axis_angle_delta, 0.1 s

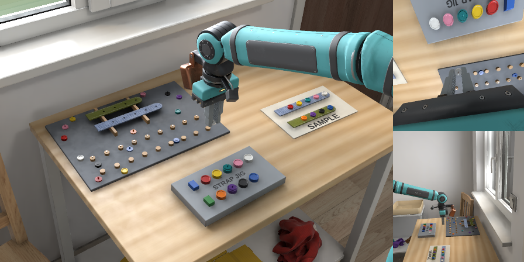R 640 -80 94, 1 0 -100, 30 95 0, 15. Base. Camera 91 809 923, 43 -64 -64, -81 -59 4

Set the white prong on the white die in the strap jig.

position: -6.4 0.2 -0.4; rotation: -0.16 0.98 0.14 0.2; gripper: 0.0
base: 0.0 0.0 0.0
